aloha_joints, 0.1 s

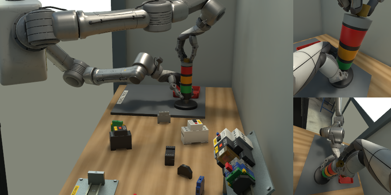R joints 89 29 -69 47 126 -91 -85, 727 -71 231, 0 0 -100, -52 85 0, 23, tips 15 30 134, 25 68 136, 7 71 135, -11 71 131. L joints 39 13 -47 88 4 -57 100, 726 -72 65, 22 -66 -72, -94 -33 1, 40, tips 14 -23 133, 25 -79 135, 7 -81 136, -11 -73 132. Torso joints 742. Base. Camera -206 -1614 656, 41 85 -32, 90 -44 -1
[0.674, 0.224, -0.826, 1.529, 0.075, -0.991, 1.747, 0.39, 0.014, -0.023, 0.133, 0.025, -0.079, 0.135, 0.007, -0.081, 0.136, -0.011, -0.073, 0.132, 1.559, 0.505, -1.212, 0.813, 2.206, -1.595, -1.475, 0.22, 0.015, 0.030, 0.134, 0.025, 0.068, 0.136, 0.007, 0.071, 0.135, -0.011, 0.071, 0.131, 0.742, 0.000, 0.000, 0.000]

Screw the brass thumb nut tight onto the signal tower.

[0.670, 0.221, -0.831, 1.520, 0.062, -0.983, 1.748, 0.24, 0.016, -0.061, 0.120, 0.023, -0.053, 0.127, 0.007, -0.064, 0.130, -0.011, -0.073, 0.132, 1.552, 0.529, -1.216, 0.855, 2.208, -1.551, -1.421, 0.21, 0.015, 0.029, 0.134, 0.025, 0.069, 0.135, 0.007, 0.067, 0.135, -0.011, 0.067, 0.131, 0.741, 0.000, 0.000, 0.000]
